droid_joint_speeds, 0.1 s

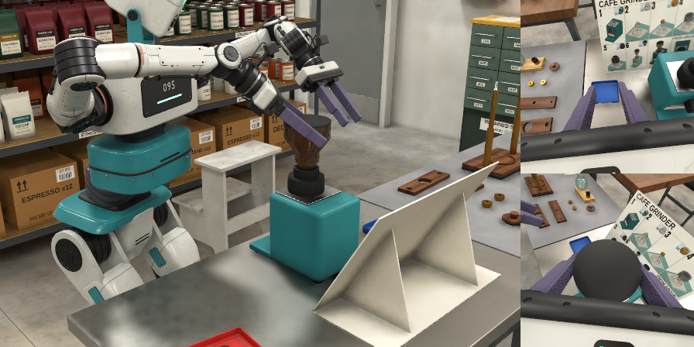R joints 127 35 -112 107 -94 43 45, 571 -29 316, 62 44 -65, 58 -81 0, 105. L joints 124 60 -109 120 74 -57 -128, 560 210 287, 72 -19 -67, -26 -97 0, 44. Torso joints 271. Base. Camera 1128 -1237 729, -47 81 -36, 87 50 -1

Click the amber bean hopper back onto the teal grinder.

[-0.05, -0.02, -0.03, 0.03, -0.11, -0.04, 0.10, 0.26, 0.00, 0.00, 0.00, 0.00, 0.00, 0.00, 0.00, 0.66, 0.000, 0.000, 0.000, 0.00]
